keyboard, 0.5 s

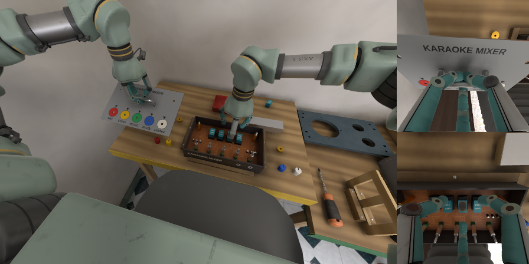R 130 422 351, 0 100 0, 71 0 -70, 64, tips 0 -40 146, 34 20 147, -35 20 147. L -207 333 408, 0 100 0, 96 0 27, 0, tips 0 7 146, 5 -2 146, -6 -3 145. Base. Camera 494, 0 79 61, 100 0 0

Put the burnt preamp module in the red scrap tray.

R> a1 f31 x17 thumb 0 9 1 index -8 -5 0 middle 6 -4 0 L> z10
